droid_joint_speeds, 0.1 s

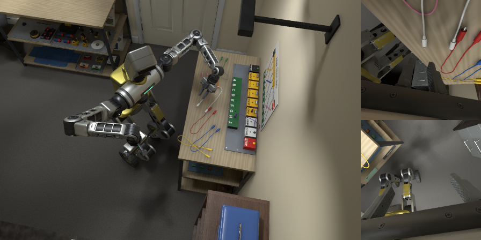R joints -8 126 31 107 -50 97 -148, 339 -318 335, 0 0 -100, 0 -100 0, 110. L joints 82 93 -92 117 -61 76 95, 296 310 96, -12 -53 -84, 98 -21 0, 26. Torso joints 325. Base. Camera 836 -627 1634, -30 39 -87, 77 64 3

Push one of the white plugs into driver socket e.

[0.00, 0.00, 0.00, 0.00, 0.00, 0.00, 0.00, 0.00, -0.34, 0.22, -0.35, 0.17, 0.10, -1.03, 0.09, 0.76, 0.000, 0.000, 0.000, 0.00]
